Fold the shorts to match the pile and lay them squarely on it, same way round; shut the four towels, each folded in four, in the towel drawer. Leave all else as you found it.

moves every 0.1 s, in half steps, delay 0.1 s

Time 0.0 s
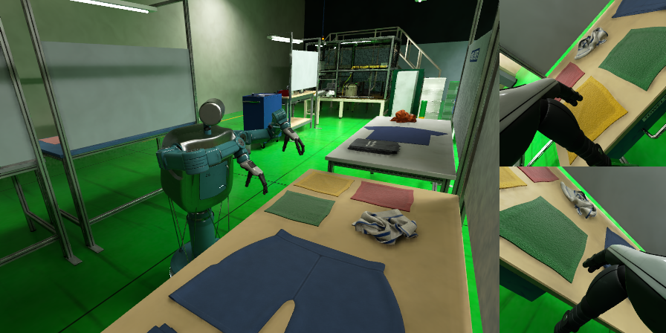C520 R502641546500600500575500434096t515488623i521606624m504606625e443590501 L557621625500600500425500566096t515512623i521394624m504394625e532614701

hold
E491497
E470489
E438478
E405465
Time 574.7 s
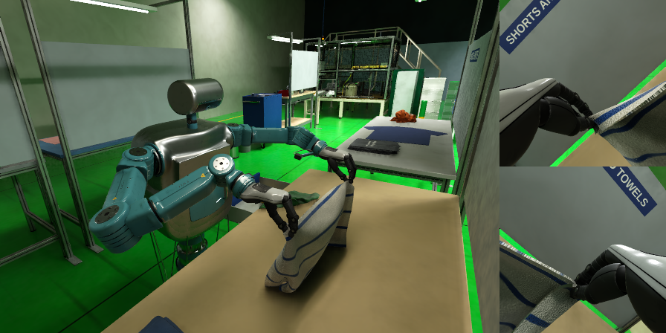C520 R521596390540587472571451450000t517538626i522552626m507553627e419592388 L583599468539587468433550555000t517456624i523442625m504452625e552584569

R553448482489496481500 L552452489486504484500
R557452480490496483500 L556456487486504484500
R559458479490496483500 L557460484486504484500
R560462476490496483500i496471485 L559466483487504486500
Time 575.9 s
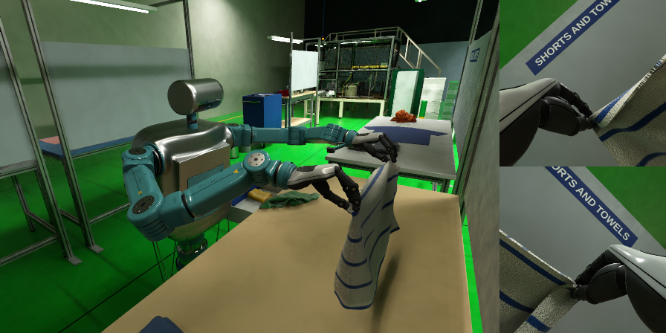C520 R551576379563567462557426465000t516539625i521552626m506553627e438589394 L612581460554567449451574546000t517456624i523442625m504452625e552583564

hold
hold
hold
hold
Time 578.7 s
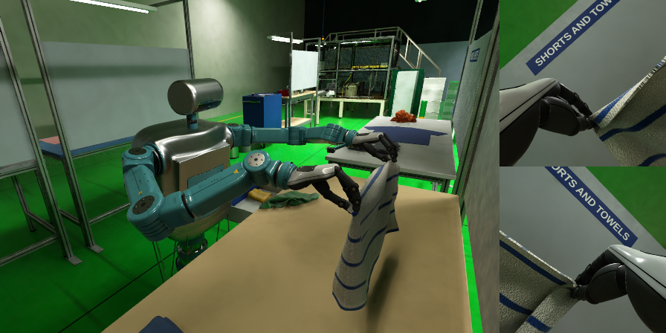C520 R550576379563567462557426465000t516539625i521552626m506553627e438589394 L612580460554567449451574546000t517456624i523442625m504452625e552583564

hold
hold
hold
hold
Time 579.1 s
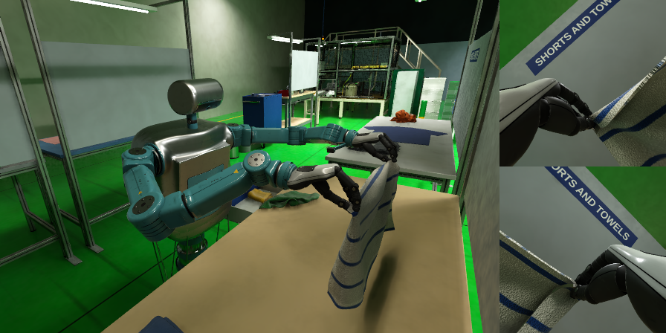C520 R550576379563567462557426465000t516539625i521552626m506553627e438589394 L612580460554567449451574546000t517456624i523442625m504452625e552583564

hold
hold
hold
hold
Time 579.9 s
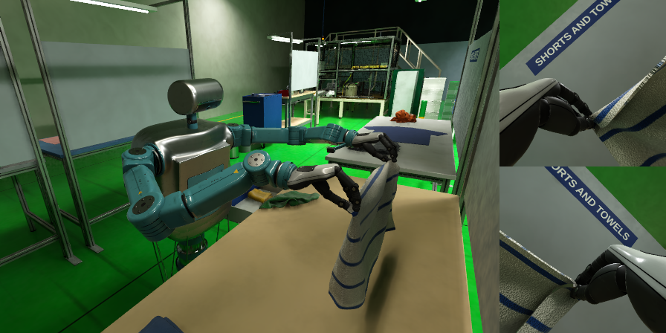C520 R550576379563567462557426465000t516539625i521552626m506553627e438589394 L612580460554567449451574546000t517456624i523442625m504452625e552583564

R499500498500498500500
R499502498498492501500 L500502500
R498504496499486503500 L500504500
R498506496499480503500 L499506498
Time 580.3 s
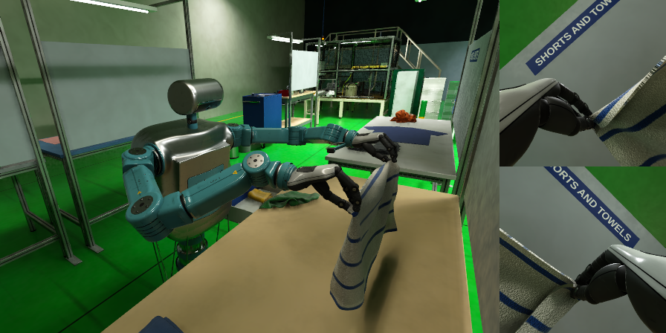C520 R550577379564567464559426468000t516539625i521552626m506553627e437589394 L612581460554567449451574546000t517456624i523442625m504452625e552583564

R498506496502476504500 L499508498
R498508496502472504500 L499510498
R498510496500468504500 L500510500501500502500
R497512495500466504500 L499510498
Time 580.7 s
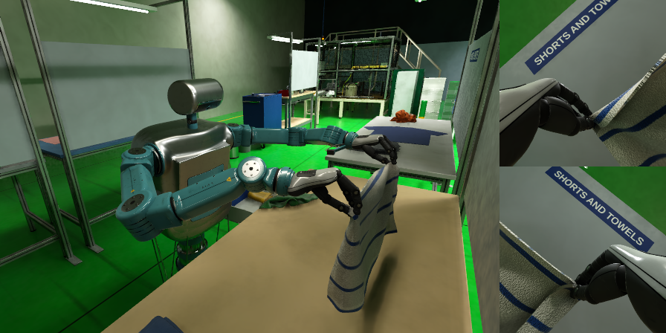C520 R550579378568569476566428479000t516539625i521552626m506553627e433587392 L612583460554567449451574546000t517456624i523442625m504452625e552584563

R497510495501466506500 L499510498
R497508493501468506500 L499512498
R497506493502470504500e503492501 L500510500
R499508494502470504500 L500510500501500502500
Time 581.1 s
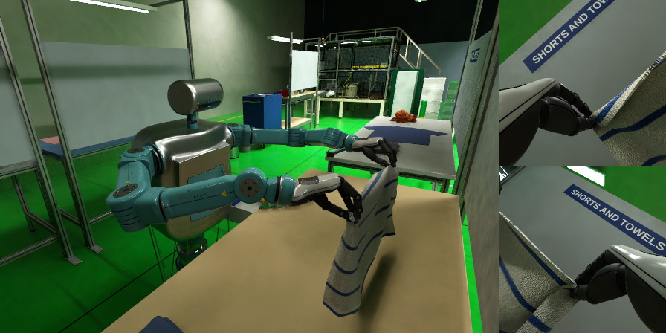C520 R550581377569572492572431495000t516539625i521551626m506553627e430579390 L612585459554568450450574546000t517456624i523442625m504452625e552585563

R501512497501466506500 L499510498
R500508500500464504500 L499510498
R499510498500466504500 L500512500
R501510497500468504500 L500510500
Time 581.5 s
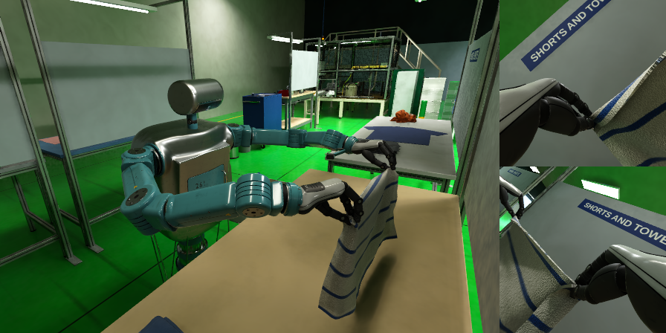C520 R550583377566574509574433512000t516539625i521551626m506553626e436583393 L611587459553568450450573546000t517456624i523442625m504452625e552586563

R501508497500472504500 L500508500501500502500
R502506495500478504500 L500506500
R500506496499482503500 L500504500
R498504501499488503500
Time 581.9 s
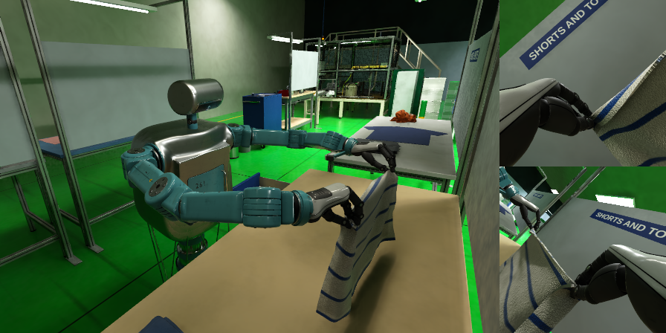C520 R550585377561576522571435526000t516539625i521551626m506553626e452575403 L611589459552569450449572547000t517456624i523442625m504452625e552587563

L500502500
Re494502496
Re489510492
R499502498e495506498
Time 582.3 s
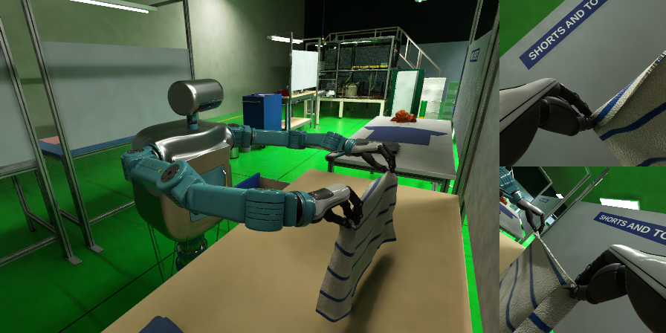C520 R550585377560577523571436528000t516539625i521551626m506552626e455573405 L611589459552569450449572547000t517456624i523442625m504452625e552587563

Re499500503
Re499500503
Re499500503
Re498500501 L500500500
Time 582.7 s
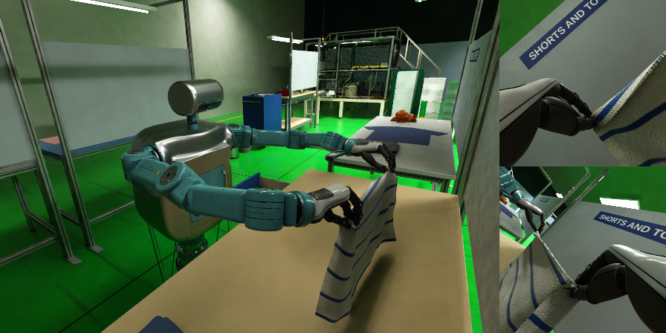C520 R550585377560577523571436528000t516539625i521551626m506552626e454573404 L611589459552569450449572547000t517456624i523442625m504452625e552588563

Re496498500
Re496500500
Re499500503
Re499502503
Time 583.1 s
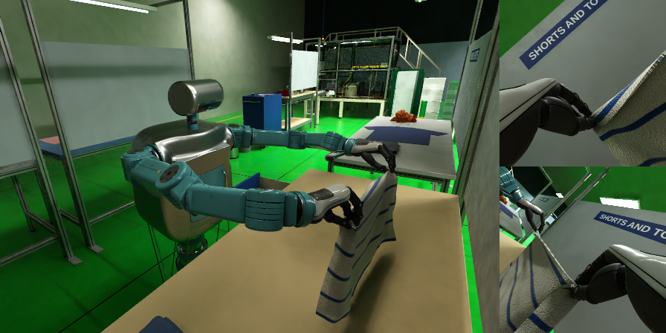C520 R550585377560577523572436528000t516539625i521551626m506552626e454573404 L611589459552569450449572547000t517456624i523442625m504452625e552588563

Re499500503
Re499500503
hold
hold
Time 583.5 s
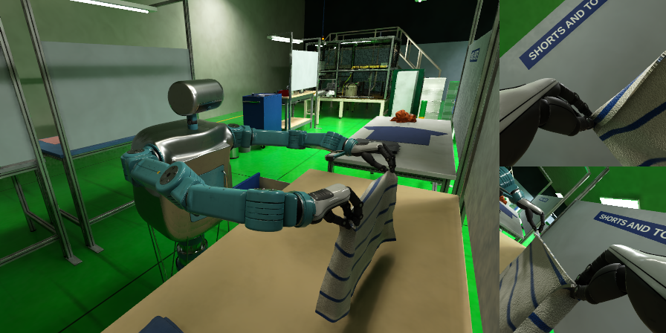C520 R550585377560577523571436528000t516539625i521551626m506552626e454573404 L611589459552569450449572547000t517456624i523442625m504452625e552587563

hold
hold
hold
hold
R492500506497496499500 L491500509502500499500
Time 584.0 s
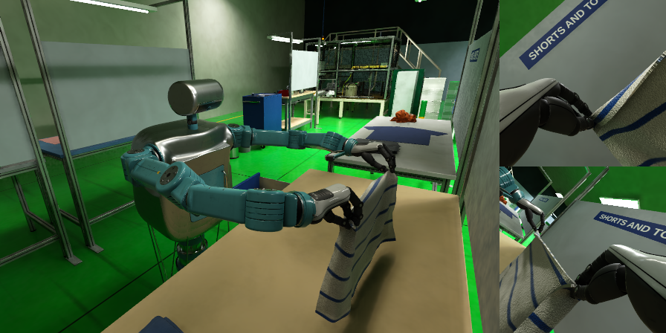C520 R550585377560577523572436528000t516539625i521551626m506552626e454573404 L611589459552569450449572547000t517456624i523442625m504452625e552588563

R481504516496494500500 L483502515503500501500
R473508522494492501500 L476506520504500503500
R470510525494492501500 L473508522504500505500
R469512528494490501500 L472510529504500505500
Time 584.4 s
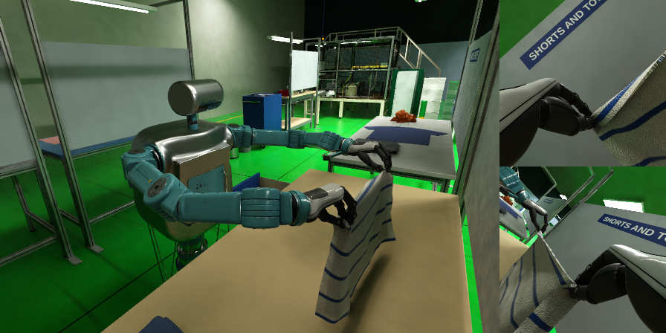C520 R546586380559578522571437532000t516539625i521551626m506552626e447580398 L608590461552570451449571548000t517456624i523442625m504452625e552588566

R465516530492488502500 L467514529504500505500e494492534
R463520533490484502500 L464518530504500505500
R462526536488482503500 L464522532507500506500
R463536535489480505500 L465534534508500507500
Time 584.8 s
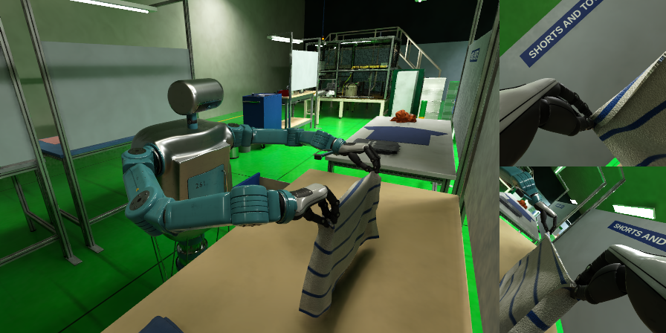C520 R538590387556580522568441544000t516539625i521551626m506552626e435587393 L600593468550574454446567550000t517456624i523442625m504452625e550587575

R465542534491478504500 L467540533509500509500
R466548531491478504500 L468548531509500509500
R468550531489480505500e478518495 L471550527508500507500
R469554528489480505500e480516496 L474554525506500508500
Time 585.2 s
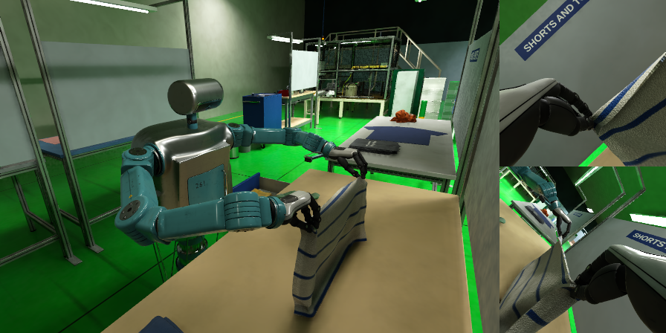C520 R532598393551583523563446556000t517539625i521551626m506552626e432591392 L594601474546579458443562554000t517456624i523442625m504452625e549588580

R471556527490480507500e486518498 L474554525506500508500
R472554529492480506500e488518499 L474554525508500507500
R470554530492480506500 L473554526508500507500
R467552529492484506500 L471550527509500509500
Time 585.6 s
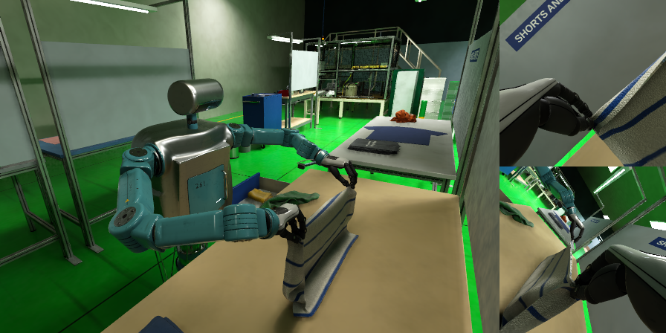C520 R525610399544587524556453568000t517539625i521551626m506552626e428595391 L588613480541583462440556557000t517456624i523442625m504452625e547590585

R467552529493488508500 L471550527509500509500
R468552531494492510500 L471550527509500509500
R467552529494494512500 L472552529510500511500
R467552529494492510500 L470550530510500511500
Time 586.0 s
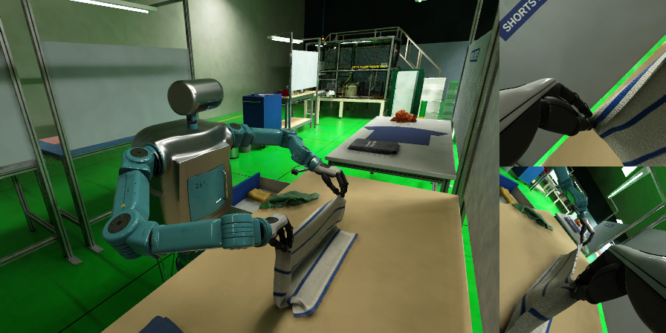C520 R518621406537590522552460575000t517539625i521551626m506552626e423599391 L581623486536587467436549560000t517456624i523442625m504452625e544592590

R467552529494492510500 L469550528509500509500
R468552531494492510500 L469550528509500509500e492498515
R466550531494492510500 L468550526510500511500
R465548530495492509500e478508499 L469546528510500511500
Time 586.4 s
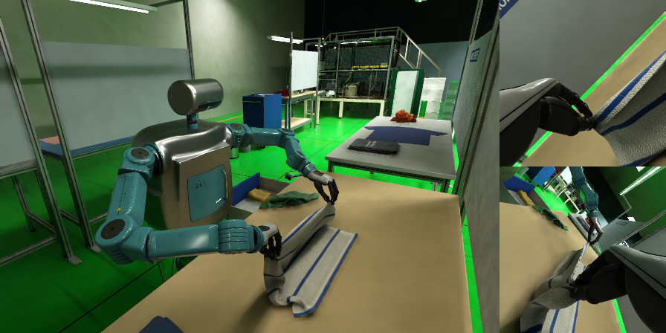C520 R511632412530593520551467580000t517539625i521551626m506552626e418602391 L574634492530592473433540563000t517456624i523442625m504453625e542593594

R464548530495494509500e477504498 L465548530510500511500
R462546531496496511500 L465546530511500510500
R461546534497498512500 L465544530512500512500
R463542533497498512500 L467540529512500512500
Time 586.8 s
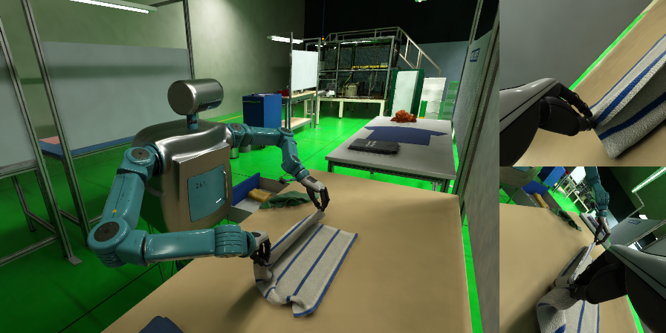C520 R503643418523596517549473583000t517539625i521551626m506552626e412604390 L567645498522595480430530565000t517456624i523442625m504453625e540593597

R465538530498498510500 L466536527510500511500
R468532526500500509500 L470532525510500511500
R470528525500500509500 L474528524509500509500
R473524522499500507500 L476524520508500507500
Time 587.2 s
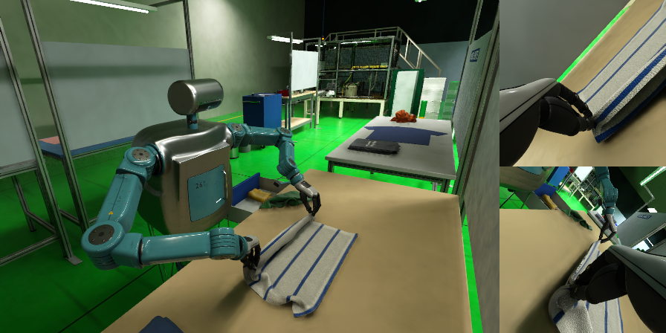C520 R495651425515598516551478583000t517539625i521551626m506552626e408606391 L560652504515598487428520567000t517456624i523442625m504453625e539594599

R475522518498500505500 L478520519508500507500
R481518516498500505500 L481518516506500508500
R484514514500498504500 L484514512505500506500
R490508507 L492508506
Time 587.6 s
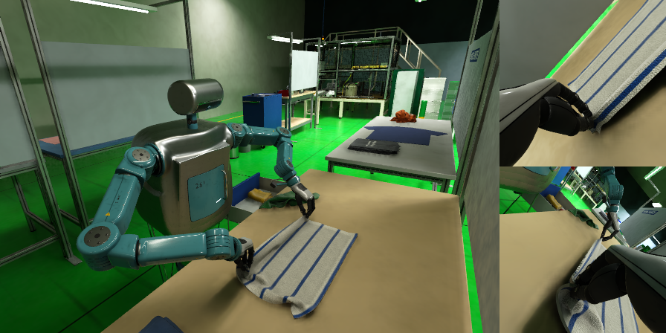C520 R490656429511598515552482583000t517539625i521551626m506552626e405607391 L555657508509599492427512568000t517456624i523442625m504454625e538594600

R495504503499500503500 L497504504
hold
hold
hold
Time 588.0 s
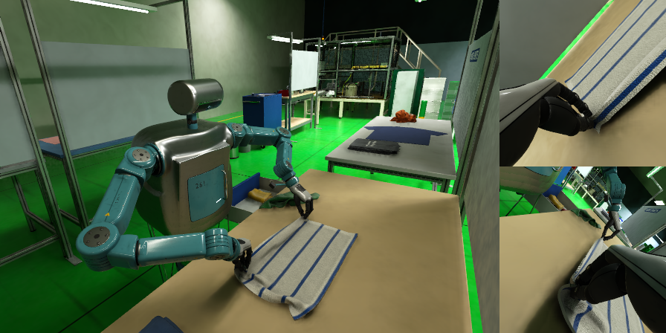C520 R489657430509598515552483583000t517539625i521551626m506552626e404607391 L553658509508599493427510568000t517456624i523442625m504454625e538594600

Rt504540479i497474486m499486492 Lt503466480i497523489m501510493
Rt501524489i499487494m498497496 Lt501482490i498512494m500499497
Rt499497498i500510501m500514500 Lt499509499i499494499m500486501
Rt498480499i499521499m501521500 Lt498525501i499485500m500476501
